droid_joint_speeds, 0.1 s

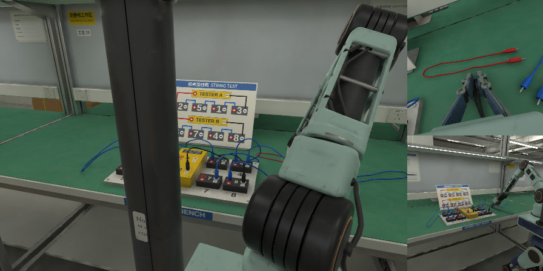R joints 19 48 23 110 20 -29 148, 702 -2 874, 77 -1 -63, -1 -100 1, 12. Torso joints 351. Base. Camera -262 10 1357, 86 35 -37, 37 -93 -1

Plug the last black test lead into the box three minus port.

[0.10, 0.02, 0.01, -0.06, -0.08, 0.07, 0.00, 1.00, 0.000, 0.000, 0.000, 0.00]
